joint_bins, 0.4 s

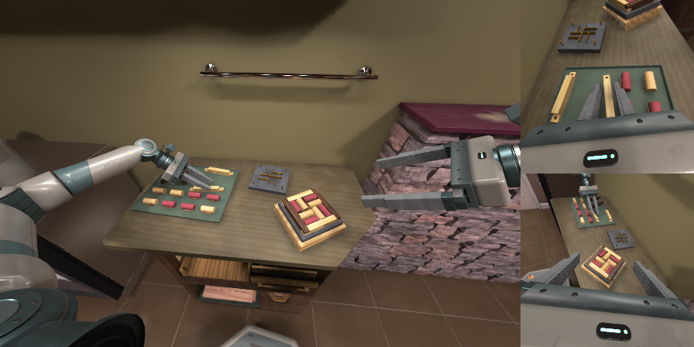R joints 56 52 -18 138 -83 86 7, 475 -167 1098, 35 68 -65, 92 -39 8, 128. L joints 51 69 -57 92 -58 63 -70, 595 363 846, 17 -73 -66, -97 -23 0, 32. Torso joints 634. Base. Camera 136 21 1367, 73 18 -66, 24 -97 0

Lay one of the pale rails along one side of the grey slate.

128 128 128 128 128 128 128 255 125 127 128 126 128 126 124 63 128 128 128 128
